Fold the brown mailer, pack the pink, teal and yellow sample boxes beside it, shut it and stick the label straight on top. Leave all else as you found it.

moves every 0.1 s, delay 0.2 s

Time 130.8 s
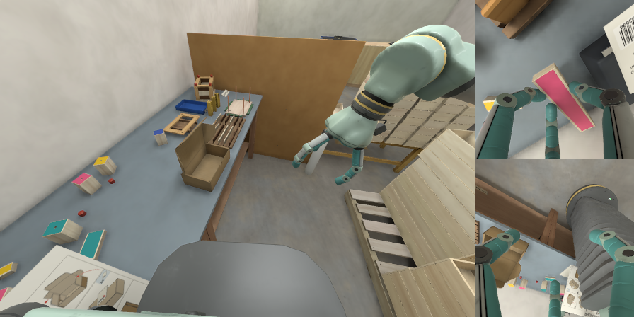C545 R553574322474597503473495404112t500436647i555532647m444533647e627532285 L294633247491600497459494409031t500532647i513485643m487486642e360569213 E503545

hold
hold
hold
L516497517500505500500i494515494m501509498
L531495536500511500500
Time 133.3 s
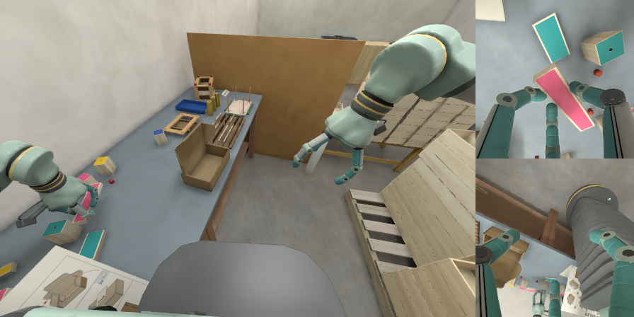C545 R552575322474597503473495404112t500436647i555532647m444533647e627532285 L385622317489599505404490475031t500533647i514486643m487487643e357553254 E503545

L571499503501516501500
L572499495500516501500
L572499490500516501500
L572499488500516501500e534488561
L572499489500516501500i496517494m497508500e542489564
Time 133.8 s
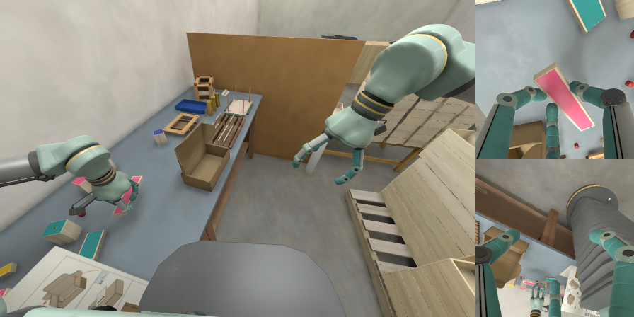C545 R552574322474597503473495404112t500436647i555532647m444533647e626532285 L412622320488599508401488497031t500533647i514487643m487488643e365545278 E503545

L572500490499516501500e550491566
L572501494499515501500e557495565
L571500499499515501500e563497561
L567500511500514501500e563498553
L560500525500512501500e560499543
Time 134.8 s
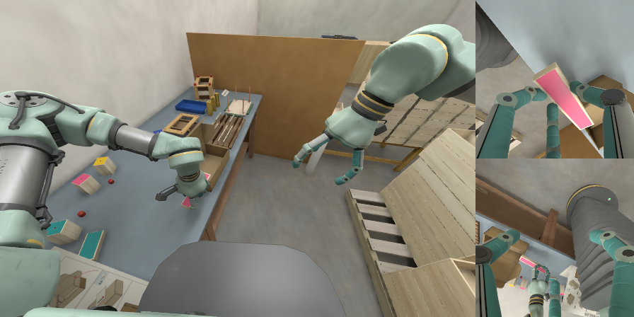C545 R552575321474597503473495404112t500436647i555532647m444533647e626532284 L464623331488599511406485532032t500533647i514487643m486488644e406541318 E503545

L513503570
L509506569
L503511568
L493523561
L484536550
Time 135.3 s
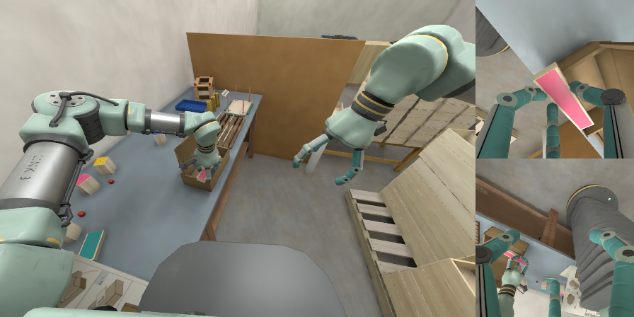C545 R552575321474597503473495404112t500436647i555532647m444533647e626532284 L470626364488599510406486532032t500533647i514487643m486488644e419545324 E503545

L481551533
L484559518
L489550506
L494534500m498509498
L497520499
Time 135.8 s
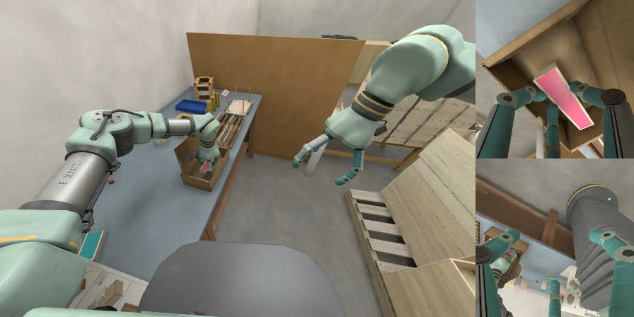C545 R552575321474597503473495404112t500436647i555532647m444533647e626532284 L465644379488599510406486532032t500533647i514487643m486488644e426561325 E503545

L498515498
L498510499
hold
hold
hold
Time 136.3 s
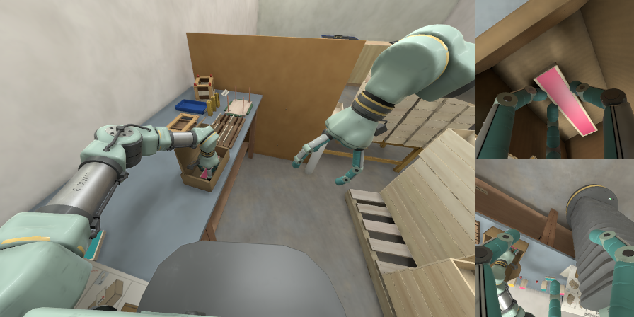C545 R552575321474597503473495404112t500436647i555532647m444533647e626532284 L464653379488599511406485532032t500534647i515487644m485488642e426565325 E503545

Lm498509500
hold
hold
L498499499
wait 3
Lt500485495i494509495m498506500
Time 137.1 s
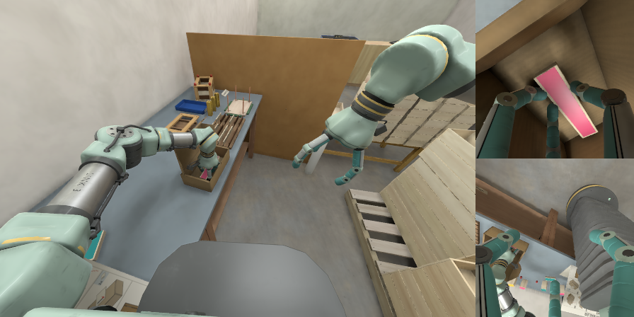C545 R552575321474597503473495404112t500436647i555532647m444533647e626532284 L464653379489599511406485532032t500534647i515487644m485488643e426565325 E503545

Lt500495499i499504499m499502500
Lt500501500i501500500m499500500
Lt500502500i502499500m498499500
Lt500503500i503499500m496498501
Lt500503500i504498500m495497501
Lt500508500i515494502m485493503
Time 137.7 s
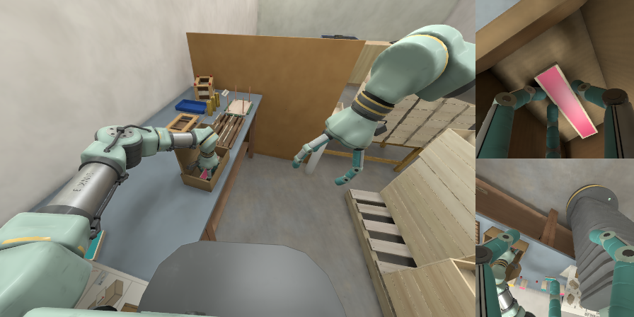C545 R552575321474597503473495404112t500436647i555532647m444533647e626532284 L464653379488599511406485532037t500537647i516486644m484487643e426566325 E503545

Lt500505499i515495502m485494503
Lt500501499i513496502m487496502
Li507498501m493498501
Lt500498500m496499501
Li502500500
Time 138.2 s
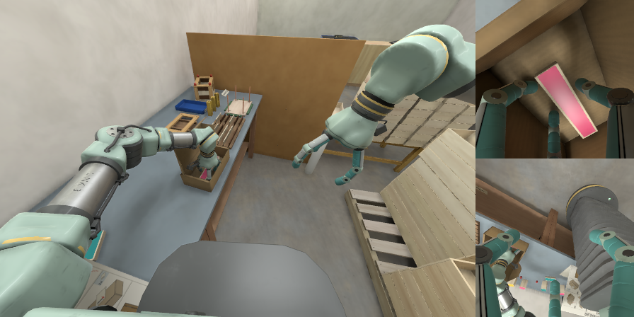C545 R552575321474597503473495404112t500436647i555532647m444533647e626532284 L464653379488599511406485532062t500541646i532480646m468481646e426566325 E503545

Lt500499500
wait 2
L501475498t500508500i508496500m492496500
L504452496t500514500i513493500m487493500
L509435491
L514436481e496454500
L516448465500499500500
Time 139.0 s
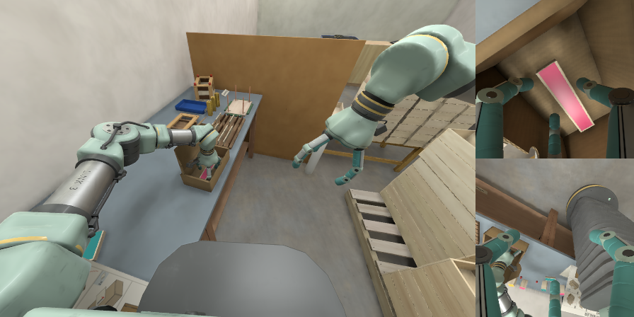C545 R552575321474597503473495404112t500436647i555532647m444533647e626532284 L465644378488599511406485532082t500550647i542476647m458475647e424557325 E503545

L513462450499498500500
L500478439499496499500
L486488435499494499500
L476494434499492498500
L472496434498492498500
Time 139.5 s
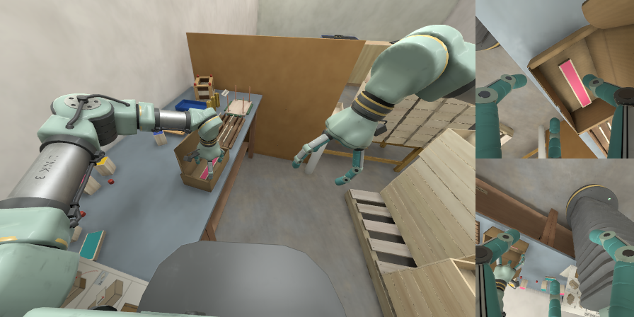C545 R552575321474597503473495404112t500436647i555532647m444533647e626532284 L469626361488599511406486530092t500554647i547473646m453473647e415544322 E503545

L471497434498492498500
L468497436498492498500
L459498447498491499500
L448498461498491499500
L437499479498491499500e446500456
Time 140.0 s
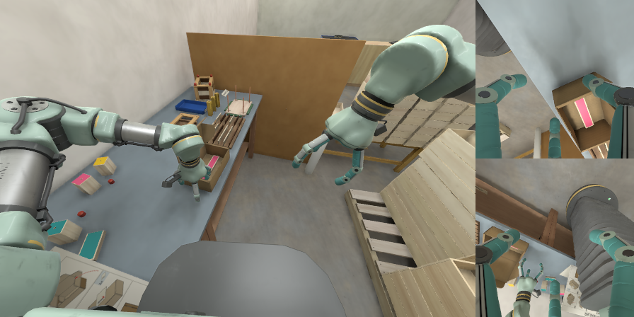C545 R552575321474597503473495404112t500436647i555532647m444533647e626533284 L457625334490599508402489518092t500554647i547473646m453473647e396544313 E503545

L431499491498491499500e447500451
L429500499499491499500e452500449
L428500501499492499500
L428500501499492499500
L429499498499492499500
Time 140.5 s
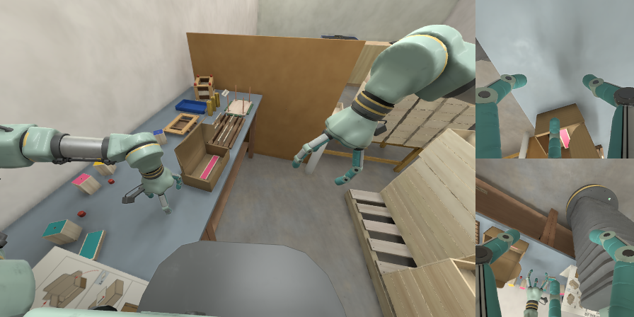C545 R552575321474597503473495404112t500436647i555532647m444533647e627532284 L427625327491600505400491504092t500554647i547473646m453473647e374544292 E503545

L431498489499491499500
L435498478499491499500
L440497465499491500500
L445497457498492500500
L448496452498492500500
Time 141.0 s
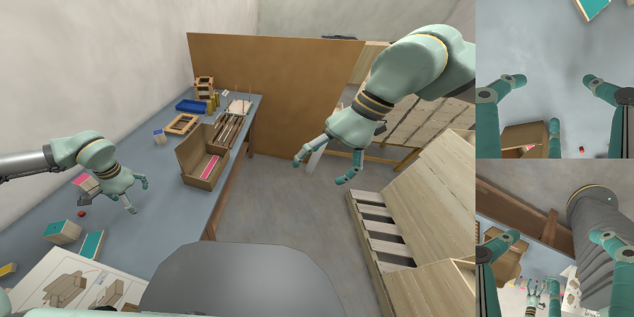C545 R552574321474597503473495404112t500436647i555532647m444533647e627532284 L401625323493600502400494493092t500554647i547473646m453473647e360549266 E503545

L449498451498492500500
L452506453499492500500
L457518458499493500500e499524445
L470537471499495500500e501514470
L484550484e500502494
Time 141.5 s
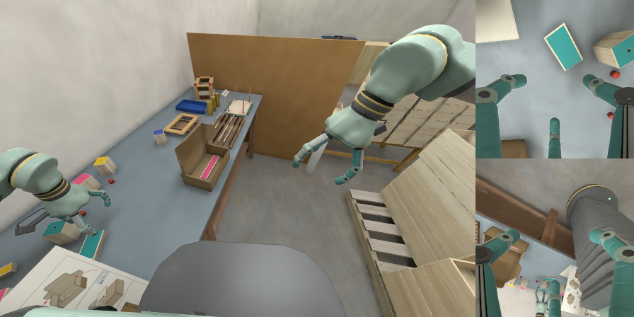C545 R552574322474597503473495404112t500436647i555532647m444533647e627532285 L377626302494600499402494480092t500554647i547473646m453473647e356559237 E503545

L495541494e499493508
L500523498
hold
hold
hold
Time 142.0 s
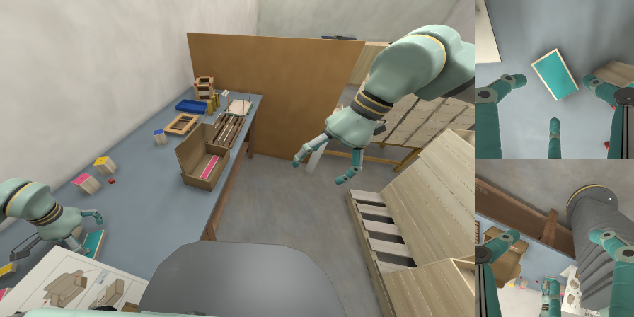C545 R552574322474597502473495404112t500436647i555532647m444533647e627532285 L372641298494600498403494478092t500554647i547473646m453473647e356559235 E503545

hold
hold
L502498500
hold
L502498500
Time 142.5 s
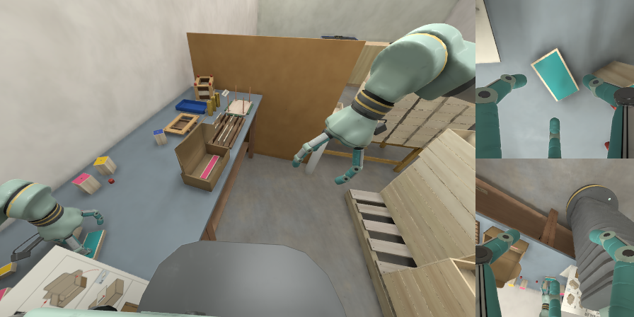C545 R552574322474597503473495404112t500436647i555532647m444533647e627532285 L373640298494600498403494478092t500554647i547473646m453473647e356559236 E503545

hold
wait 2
L501509497
L501520496
L501529495e499495514
L501530496e500494517
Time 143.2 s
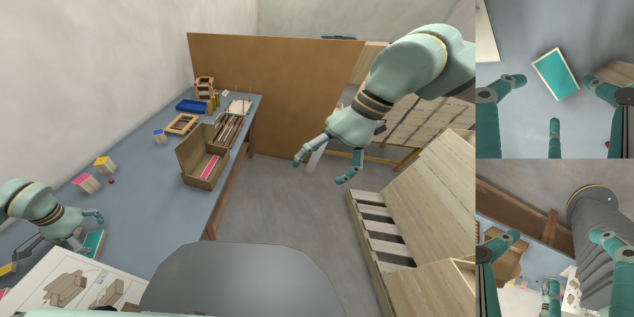C545 R552574322474597503473495404112t500436647i555532647m444533647e626532285 L373643298494600498403494478092t500554647i547473646m453473647e355559237 E503545

L501525497
L501519498
L501511499
hold
hold
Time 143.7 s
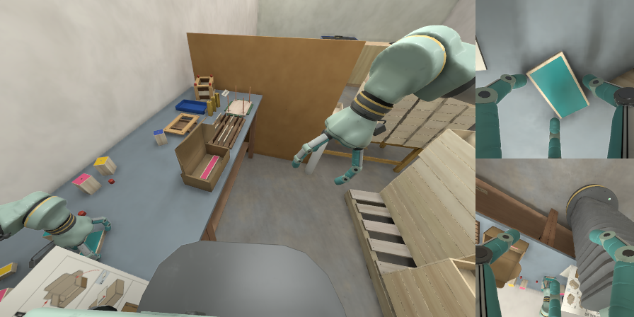C545 R552575322474597503473495404112t500436647i555532647m444533647e627533285 L373654297494600498403494478092t500554647i547473646m453473647e356558242 E503545

hold
Lt500496500i496502500m504502500
Lt500495500i495502500
Lt500495500i495502500m504502500
Lt500495500i495503500m504503500
Lt500495500i496503500m504503500
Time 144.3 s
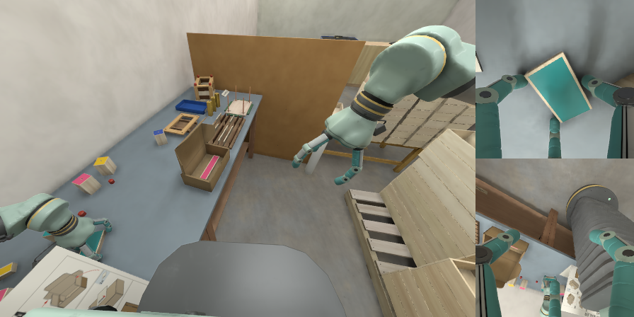C545 R552575322474597503473495404112t500436647i555532647m444533647e627533285 L373655297494600499403494478084t500550647i543475646m456475647e356558242 E503545

Lt500495500i496503500m504503500
Lt500501500i501500500m504502500
Lt500501500i501500500m504503500
Lm504503500
Lm504503500
Lm504503500
Lt500496500i495503500m504503499
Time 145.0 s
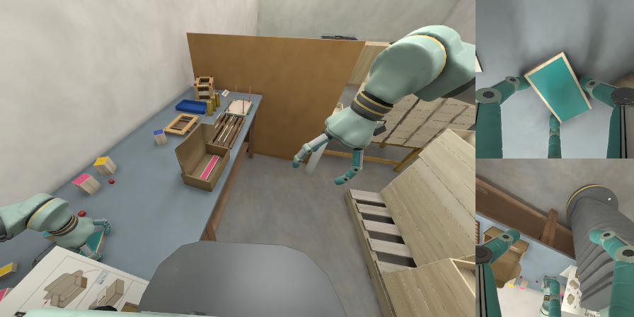C545 R552575322474597503473495404112t500436647i555532647m444533647e627533285 L373655297494600499403494478078t500549647i541476646m462478647e356558242 E503545

Lt500489498i487507498m511507497
Lt500483497i480511496m518511495
Lt500483497i482511495m519512494
Lt500480496i484512495m518513494
Lt500479496i489513496m511512496
Lt500480496i489511496m512512496
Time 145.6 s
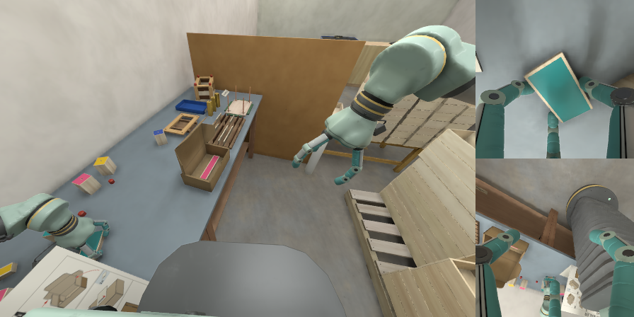C545 R552575322474597503473495404112t500436647i555532647m444533647e627533285 L373655297494600498403494478061t500547646i528479645m473479645e356558242 E503545

Lm511513496
hold
L501494499
L501474499
L500451499
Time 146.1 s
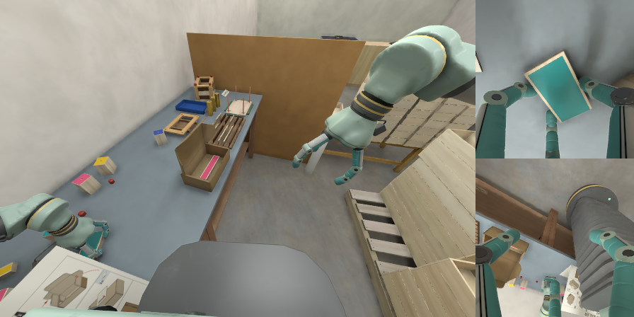C545 R552575322474597503473495404112t500436647i555532647m444533647e627533285 L373655297494600498403494478060t500547646i526479645m474479645e356558242 E503545

L500434499
L503430501
L514438511500502501500
L527451524500506501500i492511497
L540471536500509502500
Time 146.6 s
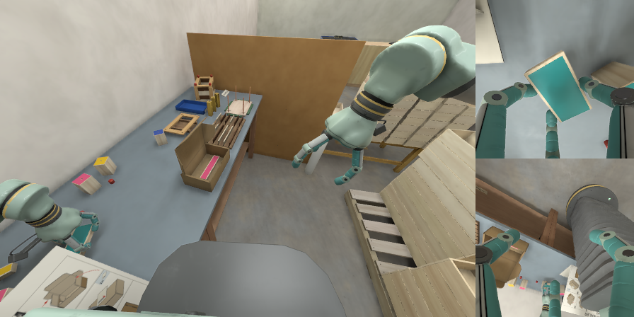C545 R552575322474597503473496404112t500436647i555532647m444533647e627533285 L374631299494600499403494478060t500547646i526479645m475479645e356557234 E503545

L548487543500511502500m510514495
L552497546500512502500
L553500546500512501500
L555500543501512501500
L559500537501512501500
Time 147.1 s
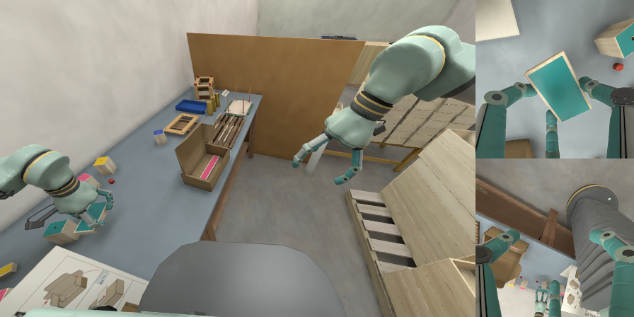C545 R552575322474597502473495404112t500436647i555532647m444533647e627533285 L393624316491600500401491494060t500547646i526479645m475479645e358554259 E503545

L564500525501512502500
L568499513500512502500e532496561
L571499503500512502500
L572498498500512502500i492512496m509515495
L572497497500512502500
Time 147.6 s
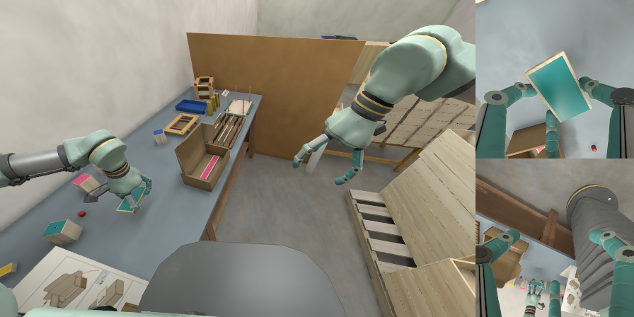C545 R552574321474597503473495404112t500436647i555532647m444533647e626532284 L417625327489599502401489510060t500547646i526479645m475479645e370552286 E503545

L572498497500512501500
L570498502500512501500
L567499511500510501500
L557499529500507501500
L545500545500504500500
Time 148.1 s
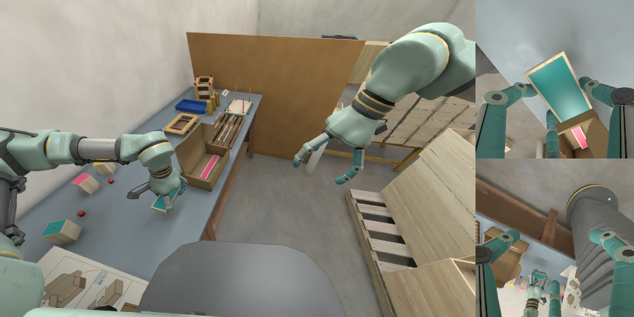C545 R552574321474597503473495404112t500436647i555532647m444533647e626532284 L447624327486599504405486527060t500547646i526479645m474479645e391552309 E503545

L535500557e546496526
L529500562i493513497m509515495e543497522
L527500565
L525501565
L520505566
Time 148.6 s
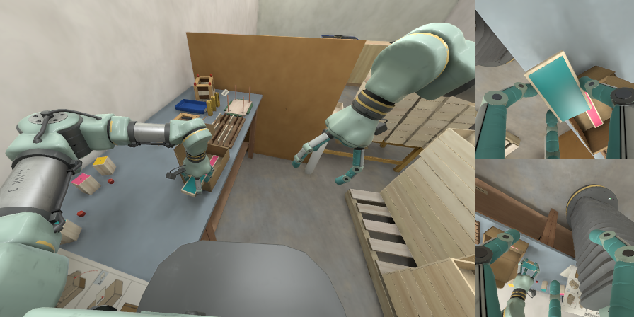C545 R552574321474597503473495404112t500436647i555532647m444533647e626532284 L465625348486599504406485532060t500547646i526480645m474479645e411551321 E503545

L512510566
L501520563
L492530557
L486546541
L485555524
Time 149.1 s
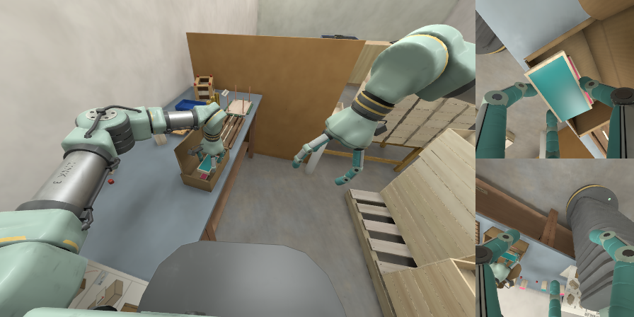C545 R552575321474597503473495404112t500436647i555532647m444533647e626532284 L471631378486599504406486532060t500547646i527480645m474479645e430557327 E503545

L488549509
L492534502
L495516499m508516495
hold
hold
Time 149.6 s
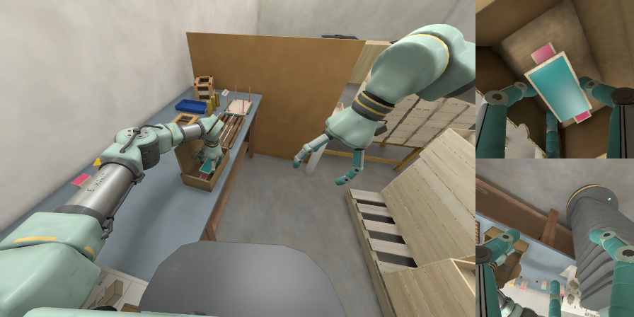C545 R552575321474597503473495404112t500436647i555532647m444533647e626532284 L467649385486599504406486532060t500547646i526480645m474480645e437569326 E503545

hold
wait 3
L498498498
hold
L498498498
hold
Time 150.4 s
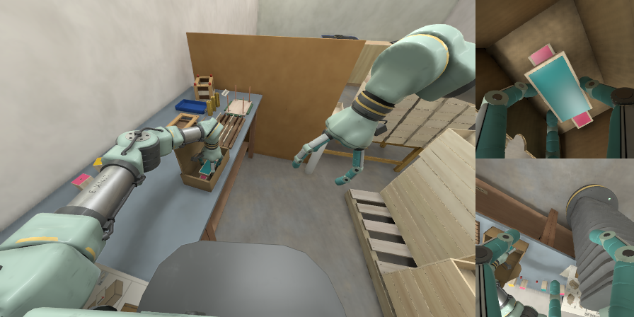C545 R552575321474597503473495404112t500436647i555532647m444533647e626532284 L467649385486599505406486532060t500547646i526480645m474480645e436570326 E503545

hold
Lt500489499i496506499m506507498
Lt500499500i500501500m501501500
Lt500501500i501499500m499499500
Lt500502500i502499500m497499500
Lt500503500i503498500m496499500
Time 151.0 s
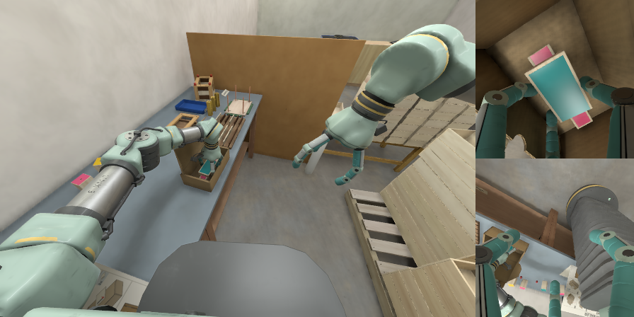C545 R552575321474597503473495404112t500436647i555532647m444533647e626532284 L467649385486599505406486532063t500550647i527479645m473478645e436570326 E503545

Lt500506500i511496501m489496501
Lt500510500i517494501m483494501
Lt500505500m485495501
Lt500500499i510498500
Lt500495500m495500500
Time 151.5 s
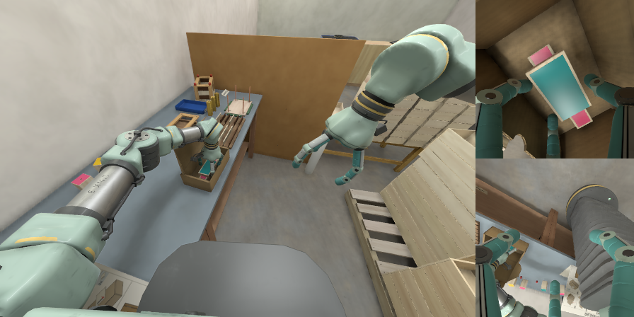C545 R552575321474597503473495404112t500436647i555532647m444533647e626532284 L467649385486599505406486532089t500559647i542473646m458473646e436570326 E503545

hold
hold
L501475498t500496500i497502500m503502500
L503452495t500488500i489506500m511506500
L506438483t500488500
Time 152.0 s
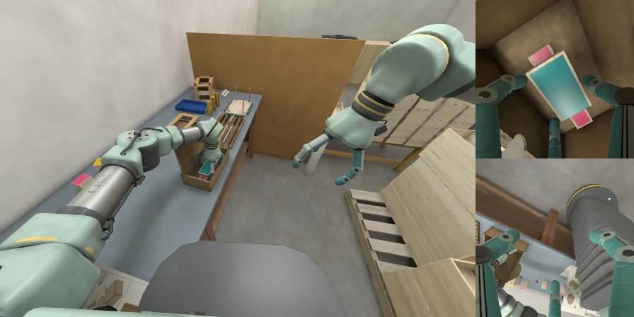C545 R552575321474597503473495404112t500436647i555532647m444533647e626532284 L467646385486599505406485532087t500552647i545474646m455474646e436569326 E503545

L508444467t500488500i490506500m510506500
L506458450500501500500t500495499m506504499
L502470439t500484496i479512494m521512494
L493482432499503500500t500496499i496503499m505502499
L483489430499504500500t500485497i484510495m516509495
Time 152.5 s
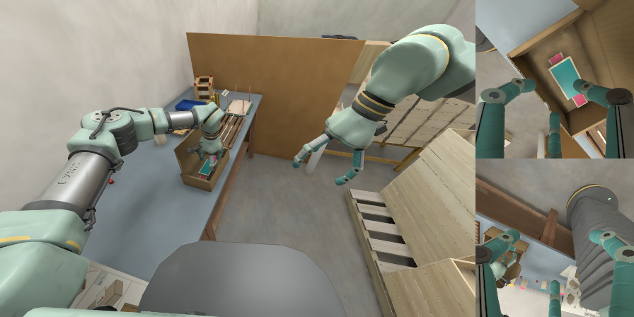C545 R552575321474597503473495404112t500436647i555532647m444533647e626532284 L469627371486599506407485532054t500536646i530483645m470483645e423553325 E503545

L475493430498505499500t500506502i509495503m491495503
L471495430498506499500
L470496431498506499500
L468497434498506499500
L459497443499506499500
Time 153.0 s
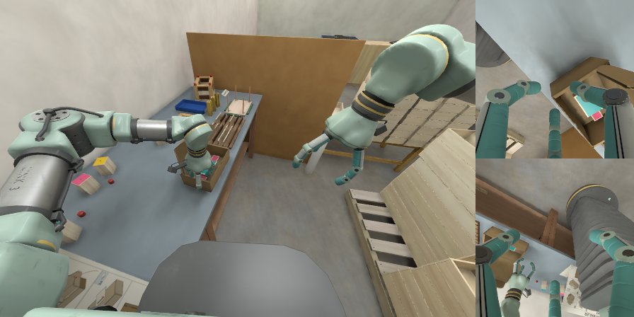C545 R552575321474597503473495404112t500436647i555532647m444533647e626532284 L461624342487599506409486539055t500536646i531483646m469482646e403551317 E503545

L449497455499507499500
L438497471499507499500
L431498483498506500500
L428498490498506500500
L427498493499506500500
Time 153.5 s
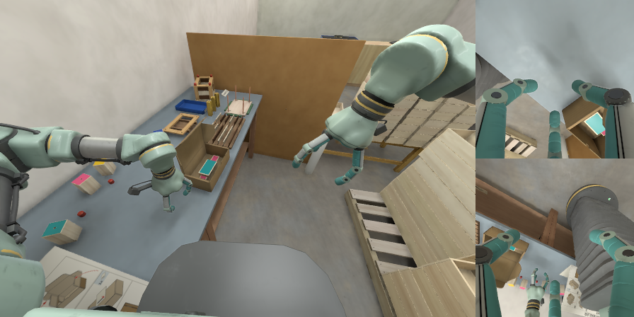C545 R552575321474597503473495404112t500436647i555532647m444533647e626532284 L439623324489599505413488548058t500537646i532482647m468481646e380550299 E503545

L428499494499506499500
L427498494500506500500
L428498492500506500500
L428498489500506500500
L431499481499506500500
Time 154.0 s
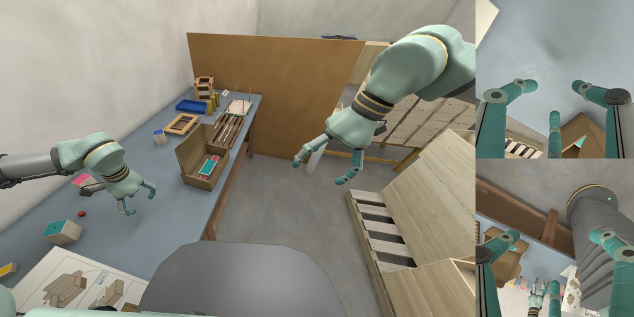C545 R552575321474597503473495404112t500436647i555532647m444533647e627532284 L408623322491599505418490556058t500537646i532482647m468481646e362551272 E503545

L433499474499506500500
L435499468500506500500
L436498465500506500500
L437499464500507500500e498516441
L437499463499507500500e500515447
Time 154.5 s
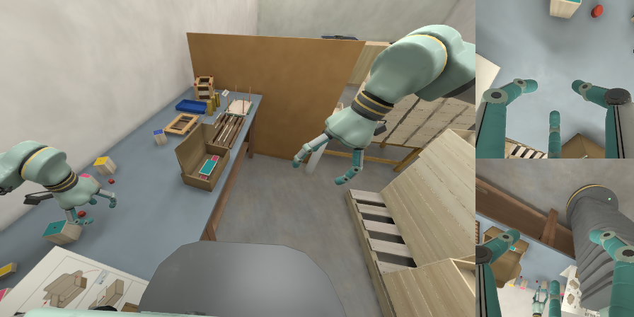C545 R552574322474597503473495404112t500436647i555532647m444533647e627532285 L376623310493600505423491563058t500537646i532482647m468481646e356555244 E503545

L438499464499506500500
L437499463499506500500
L437499463500506500500
L437499463500507500500e505503470
L437499464500506500500e504501478
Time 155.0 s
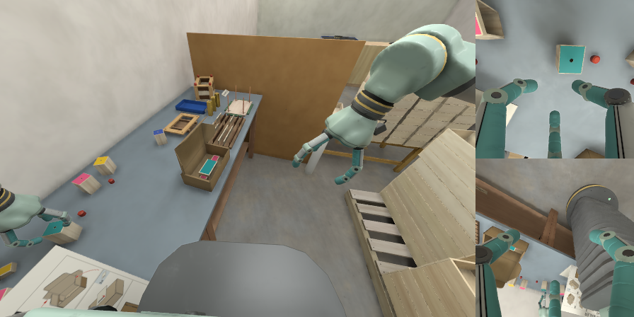C545 R552574322474597503473495404112t500436647i555532647m444533647e627532285 L352623297494600505429492570058t500537646i532482647m468481646e357560223 E503545

L438498464500506500500e503501485
L437499464499506500500e502499491
L438500464499507500500
L441508465500506500500
L447520469500505500500
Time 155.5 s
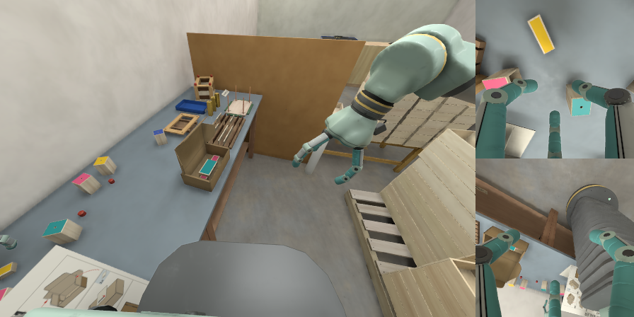C545 R552574322474597503473495404112t500436647i555532647m444533647e627533285 L324623282496600505435494576058t500537646i532482647m468481646e358560216 E503545

L464539478500504500500
L481551488e499516513
L494541495500501501500
L499521499
hold
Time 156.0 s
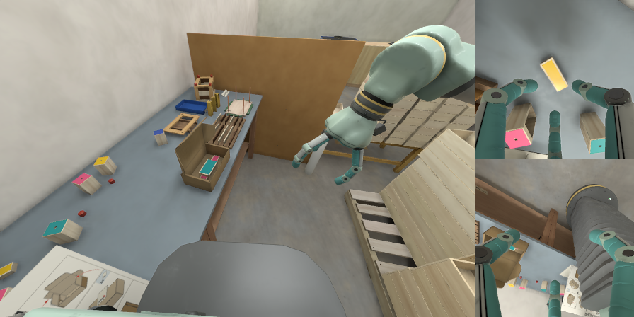C545 R553574322474597503473495404112t500436647i555532647m444533647e627533285 L310639273497600505439495579058t500537646i532482647m468481646e358563220 E503545

hold
hold
hold
L501499499
L501505498
L502515498
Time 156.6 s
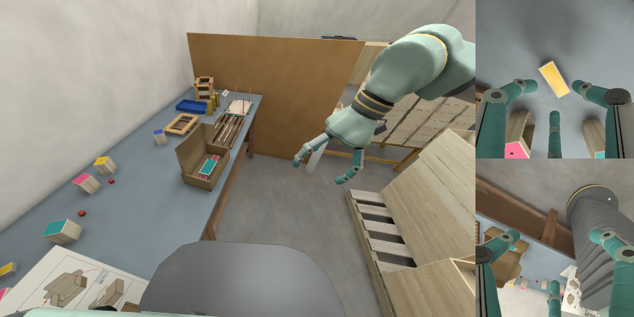C545 R552574322474597503473495404112t500436647i555532647m444533647e627532285 L310640273497600505439494579058t500537646i532482647m468481646e358564220 E503545

L502525497
L502530498500501501500
L502528498e500512508
L501523499
L501515499
